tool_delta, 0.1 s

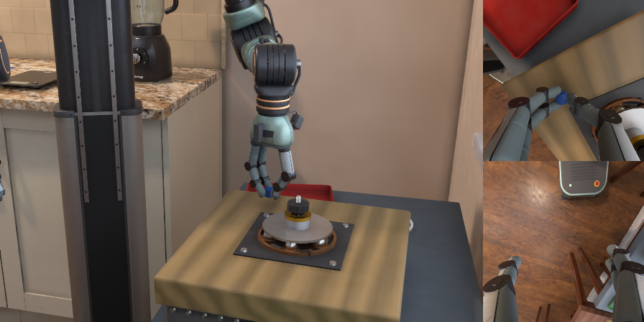R -444 355 865, 0 100 0, 99 0 17, 126, tips 0 -75 146, 12 74 147, -12 74 147. L 58 427 1068, 0 100 0, 70 1 -72, 6, tips 0 12 145, 12 -12 147, -12 -11 146. Base. Camera 561, 0 33 94, 100 -1 0

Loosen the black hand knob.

R500500500500500500500 L499501515499501515494t500490496i500510496m500507497
